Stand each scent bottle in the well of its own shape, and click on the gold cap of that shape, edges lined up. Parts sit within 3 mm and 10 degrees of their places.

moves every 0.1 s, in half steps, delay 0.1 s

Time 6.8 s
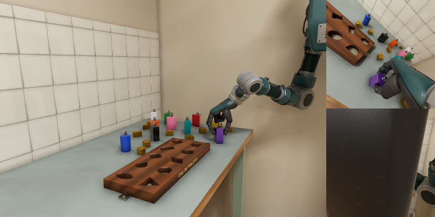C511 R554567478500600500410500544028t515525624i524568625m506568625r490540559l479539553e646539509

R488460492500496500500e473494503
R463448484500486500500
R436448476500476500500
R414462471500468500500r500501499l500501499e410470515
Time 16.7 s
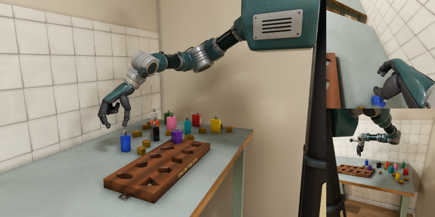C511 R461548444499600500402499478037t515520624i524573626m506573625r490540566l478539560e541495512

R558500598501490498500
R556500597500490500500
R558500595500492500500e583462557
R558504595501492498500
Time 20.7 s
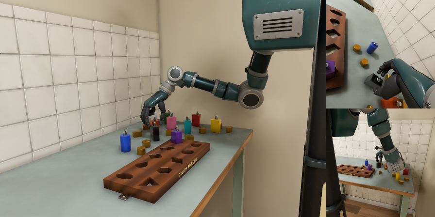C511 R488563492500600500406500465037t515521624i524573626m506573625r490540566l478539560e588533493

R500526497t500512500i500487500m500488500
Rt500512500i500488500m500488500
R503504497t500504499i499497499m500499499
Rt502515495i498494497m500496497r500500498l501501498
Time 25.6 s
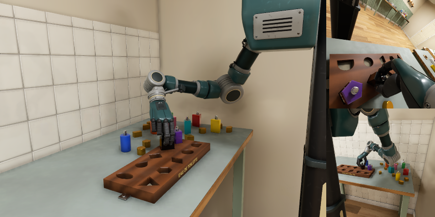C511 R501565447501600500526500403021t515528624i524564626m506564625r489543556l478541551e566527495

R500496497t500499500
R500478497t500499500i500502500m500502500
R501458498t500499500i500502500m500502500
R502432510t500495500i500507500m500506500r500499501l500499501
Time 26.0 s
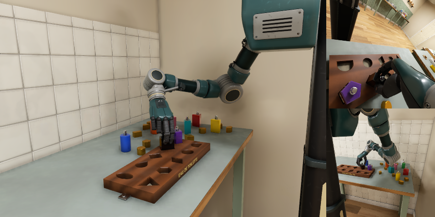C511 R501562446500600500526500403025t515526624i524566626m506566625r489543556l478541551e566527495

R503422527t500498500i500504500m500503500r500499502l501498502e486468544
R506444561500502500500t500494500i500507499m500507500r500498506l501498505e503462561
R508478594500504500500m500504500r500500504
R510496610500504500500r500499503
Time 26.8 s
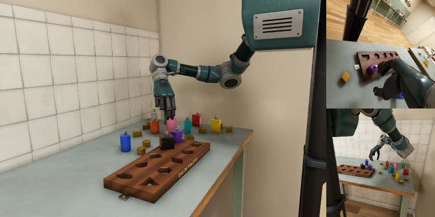C511 R503550481500600500522500402040t515519624i524575625m506574625r490541563l478539557e572514515

R510500610r500500502
R510498610503504500500l500500502
R510500610503506500500r500499501l500500501
R510500610500506500500r500499501
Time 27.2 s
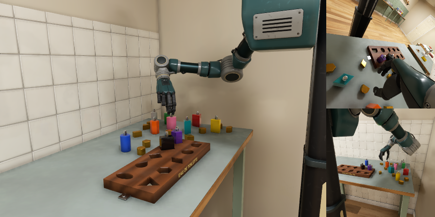C511 R505550505500600500518500402040t515519624i524575625m506574625r490541565l479539559e576507522

R510504607500504500500
R508510597502502501500
R507514580502502501500r500500501
R506518551
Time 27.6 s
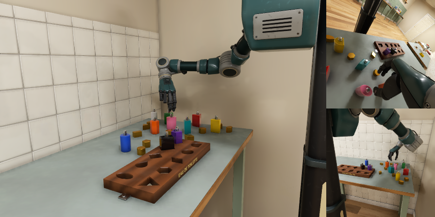C511 R506552527500600499515499401040t515519624i524575625m506574625r490540565l478539560e576502526

R503518524
R502512507503500500500
hold
hold
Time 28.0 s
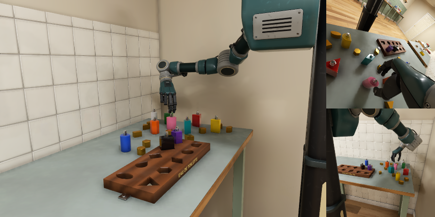C511 R507555533500600500515500401040t515519624i524575625m506574625r490541566l478539560e573500526

hold
hold
hold
R500498494
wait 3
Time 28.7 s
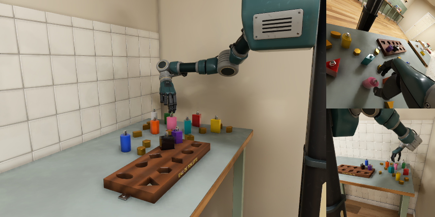C511 R507555533500600500515500401040t515519624i524575625m506574625r490541566l478539560e574501526

R500516497
R500536497
R501548496501502498500
R503548497t500503500i500498500m500497500
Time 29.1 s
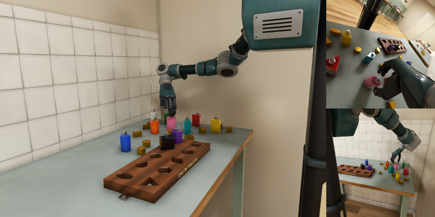C511 R507560533500600500514500401040t515519624i524575625m506574625r490541566l478539560e573502525

R503538497t500508500i500492500m500492500
R503524497500500500500t500512500i500489500m500488500
R503510497t500511500i499489500m500488500
Rt500502500i500491500
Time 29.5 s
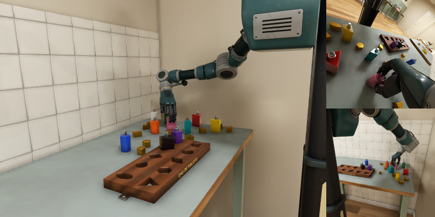C511 R507567533501600500514500401025t515526625i524566625m506566626r490541566l478539560e571504523

Rt501509497i499498499m500497498r500500499l500500499
R501502498t502522493i498494497m499493495r500500497l501500497
Rt504530489i498491496m499490494
R500500497t503527490i498489496r500500497l501501497
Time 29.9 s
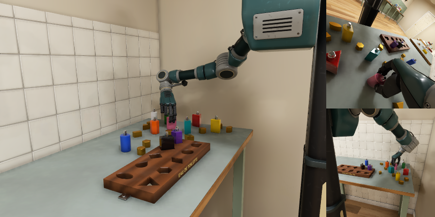C511 R507568533501600500514500401022t515528624i523566625m506565625r490540564l479539557e571504523

Rt503527490i498486496m500486495r500500497l501501497
hold
Rr500500497l500500498
R501496496
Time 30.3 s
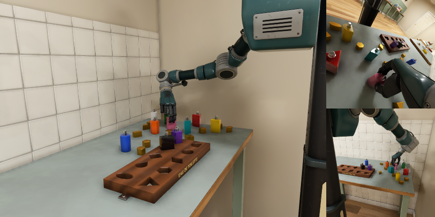C511 R507567533501600500514500401022t515528624i523566625m506565625r490540561l479540555e571504523

R501478496r500501497l500500498
R500452494
R496424480500504500500
R490410460500508500500r500501498l500501499
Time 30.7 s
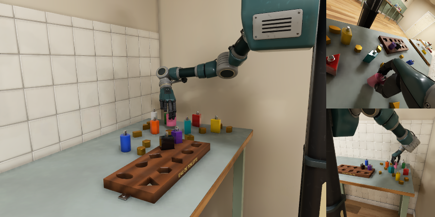C511 R506559531501600500513500401022t515528624i523566625m506565625r490541558l479540552e573502525

R486418434500510500500
R480438416500510500500e510502501
R476462402500510500500t502527490m499486494r500501499l500501499
R473476397497512500500
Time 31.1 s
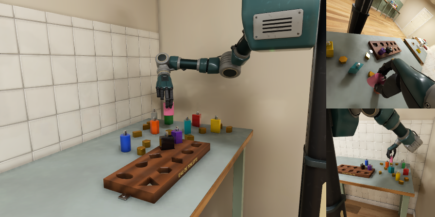C511 R503546518500600500506500400022t515528624i523566625m506565625r490542557l478541552e576502526

R474490393497514500500
R476496394500514500500
R476500394500514500500
R474500393498516499500
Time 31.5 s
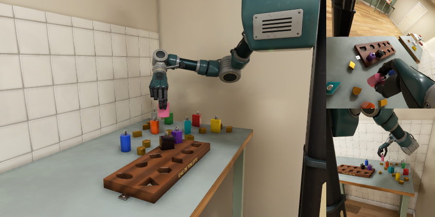C511 R497544493501600500495500400022t515528624i523566625m506565625r490543556l478541551e573509520

R474500393497516500500
R474498393499516502500
R476500394500516500500
R474498393500516500500
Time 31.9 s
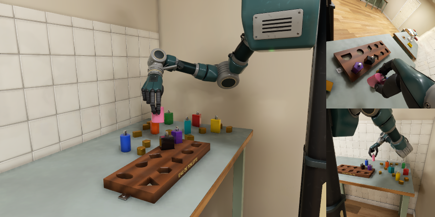C511 R492544473501600499485499401022t515528624i523566625m506565625r490543556l478541551e570513515

R474498393499516502500
R474498393499516502500
R476500394500516500500
R476500394500516500500
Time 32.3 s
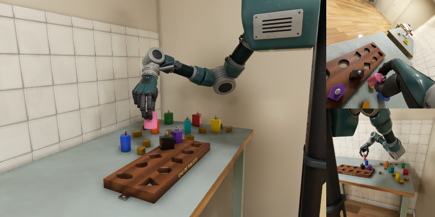C511 R486544448501600499472499404022t515528624i523566625m506565625r490543556l478541551e560519503

R474500393500516500500
R474500393500514500500
R474500393499514502500
R476500394499512502500t501526491
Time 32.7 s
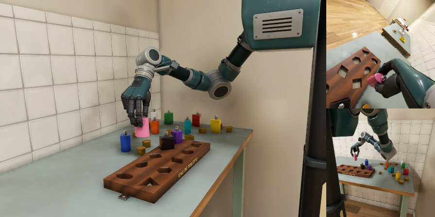C511 R480544426501600499461499408022t515528624i523566625m506565625r490543556l478541551e552522490

R476506394500512500500
R476512397500512500500
R476526402500510500500e465492451
R481540415500508503500e462480477
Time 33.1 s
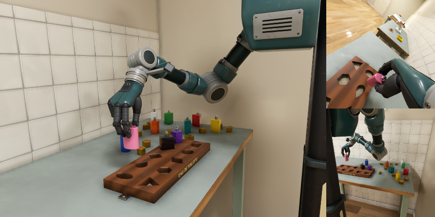C511 R476546406501600498454499411022t514528624i523565625m506565625r490543556l478541551e546523479

R488548444500506503500e470480498
R494550473e485486505
R498540493e494490510
R501526498e496494510
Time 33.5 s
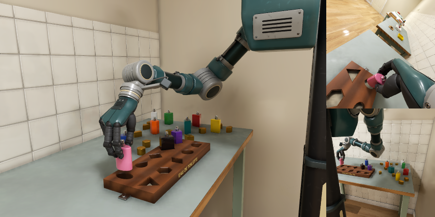C511 R473557396501600499451499413022t514528624i523565625m506565625r490543556l478541551e540519476

R503512500e498496506
hold
hold
hold
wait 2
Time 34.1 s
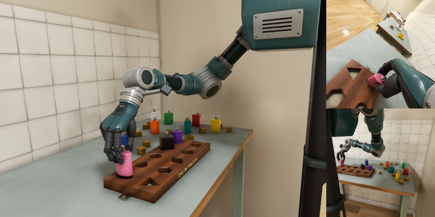C511 R473559396501600498451499413022t513528624i523565625m506565625r490543556l478541551e539519477

R502498501
hold
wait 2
R501502498501502498500e495496503
R500506497e489490506
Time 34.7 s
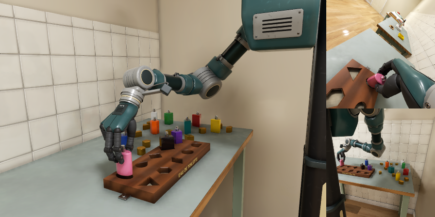C511 R473559396501600498451499413022t513528624i523565625m506565625r490543556l478541551e540519477

R500516497e489488509
R501526498502500501500e496494505
R503526500
R503520500
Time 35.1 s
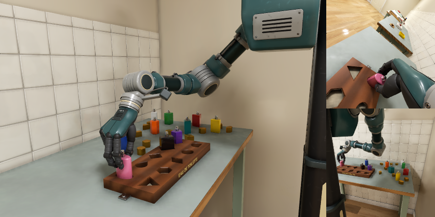C511 R473563396501600499451500413022t513528624i523565625m506565625r490543556l478541551e538517479

R501510498
Rt503527491i499487496
hold
hold
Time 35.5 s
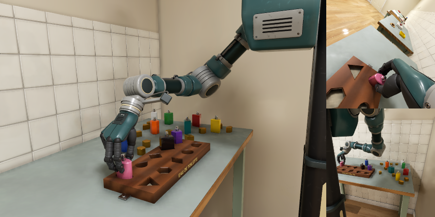C511 R473565396501600499451500413022t514528624i524565625m506565625r490543556l478541551e539518478

Rt502514496i499494498m500493497
Rt500500499i499500500m500499500
R501498498t500499500i499501500m500501500
R501496498
R501480498t500501500i500501500m500501500
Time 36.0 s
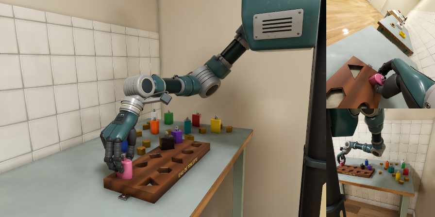C511 R473565396501600499451500413025t514525624i523566625m506566625r490543556l478541551e539518478

R502460501t500499500i500502500m500502500
R503434508t500493500i500508500m500507500r500499502l500499502
R506424524498500499500t501489500i500510500m500510500r500499504l500499503
R514446557t501492500r500497505l501497504
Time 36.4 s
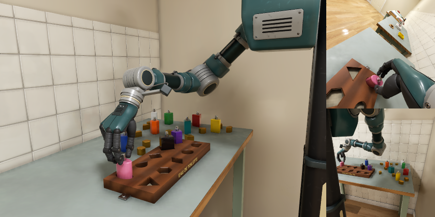C511 R473554397501600499451500413034t514522624i523571625m506571626r490542557l478541552e537515482

R519478591t501497500r500499506l501499505
R523496608500502500500
R525498609r500501503l500500503
R524500606501502498500r500500502
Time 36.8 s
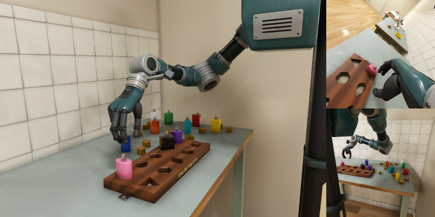C511 R477550417501600498450499413046t515516624i523577625m506577626r490541564l479539557e546513498

R523500605r500500502l500500502
R521500603
R520500605502502501500
R522500606
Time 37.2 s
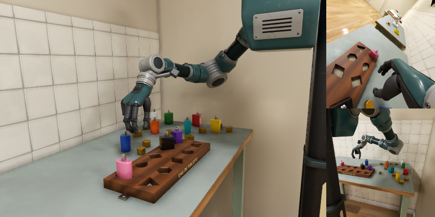C511 R481550440501600499449500414046t515516624i523577625m506577626r490541566l478539559e558510512

R523500605500502500500
R523500605501502498500
R523500605501502498500
R521500603500502500500
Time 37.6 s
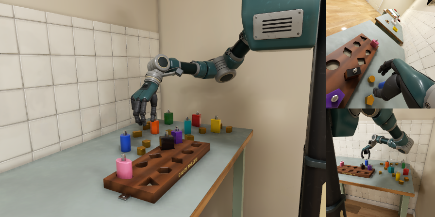C511 R486550463501600499448500415046t515516624i523577625m506577626r490541566l478539559e570505522

R522500606500502500500e549470535
R522498606e545468531
R522498606503504500500e541472525
R521498603e537476522
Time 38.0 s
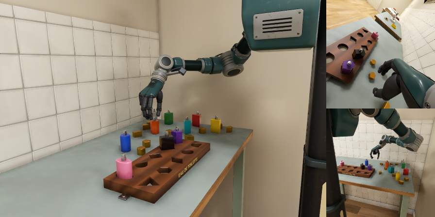C511 R490550483501600499447499415046t515516624i523577625m506577626r490541566l478539559e578500527

R521500603
R522498606500502500500
R523498605
R523498605502502501500
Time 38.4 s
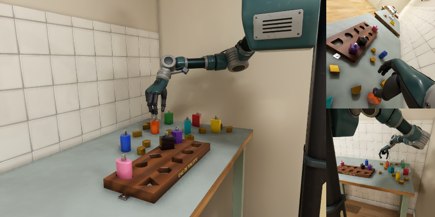C511 R494550509500600499445500417046t515516624i523577625m506577626r490541566l478539559e586495532

R521498603502502501500
R523500605
R523500605501502498500
R523502602
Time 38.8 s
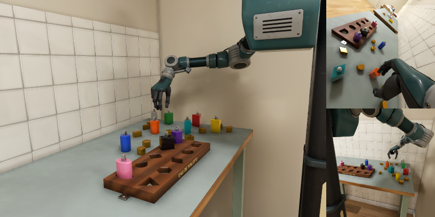C511 R499550532500600499444499417046t515516624i523577625m506577626r490541566l478539559e587492533

R521504601502502501500
R520510589e468486504
R516516573
R510518546
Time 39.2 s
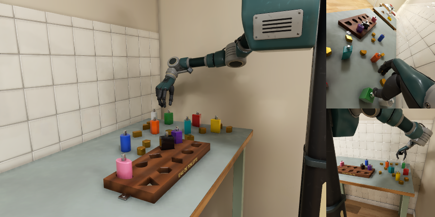C511 R502552551499600499443499418046t515516624i523577625m506577626r490541566l478539559e583491533

R506518521
R505510504
R504502498
R503498497
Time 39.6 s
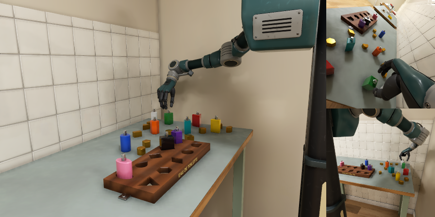C511 R504555558500600499443499418046t515516624i523577625m506577626r490541566l478539559e578491533

hold
hold
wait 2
R500496494
hold
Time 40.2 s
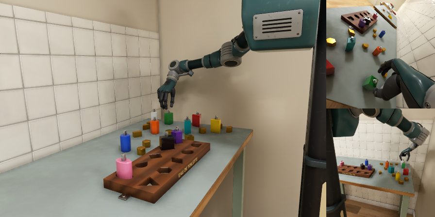C511 R504555558500600500443500418046t515516624i523577625m506577626r490541566l478539559e578491533

hold
hold
R501516496
R501536496
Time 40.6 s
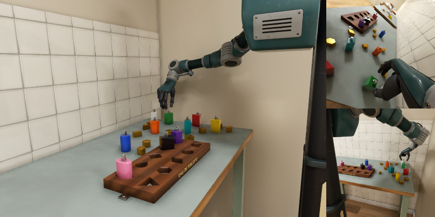C511 R504555558500600500443500418046t515516624i523577625m506577626r490541566l478539559e578490533

R502550494500500497500
R501548496t500503500i500497500m500497500
R501538496t500509500i500492500m500491500
R502524494t500512500i500488500m500487500
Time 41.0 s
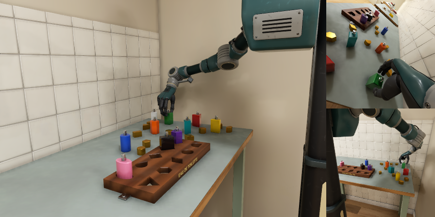C511 R504566558501600499443500418043t515518624i523576625m506575626r490541566l478539559e574494530

R502510494t500511500i500488500m500487500
Rt500498500i500490500m500496500
Rt501511497i500496498m500495497r500500499l501500499
Rt503523493i499493497m500492495r500500497l501500497
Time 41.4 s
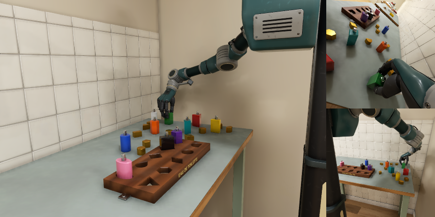C511 R503567557501600499443500418031t514521625i524566626m506567627r490541566l478539559e573495529

Rt504533489i498491496m500489494
Rt504530490i498489496m499487495r500500497
Ri498486496m499486495r500500497l500500498
Rm499485495l500500498
